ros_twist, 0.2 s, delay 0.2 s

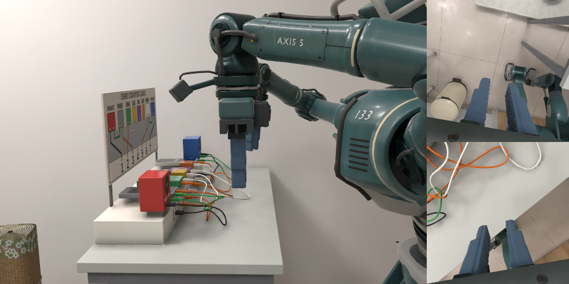R 351 -309 191, 9 -5 -99, -48 -88 0, 22. L 364 330 242, 0 0 -100, 0 -100 0, 22. Base. Camera 336 993 392, 10 -99 -14, -100 -9 -3

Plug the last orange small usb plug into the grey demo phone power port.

finished: true
